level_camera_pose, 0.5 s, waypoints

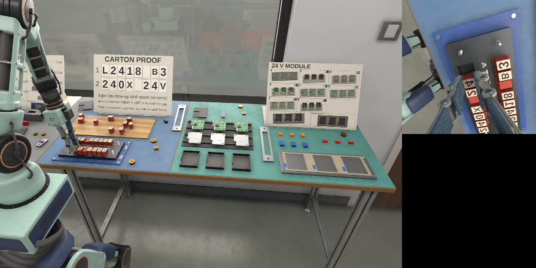R -546 701 893, 12 99 -8, 12 6 99, 20. Base. Camera 746, -1 59 81, 100 2 0
R364675473512599492512506599020 B500500500

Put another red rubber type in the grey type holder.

R365676472500600501511499599011 B501499500
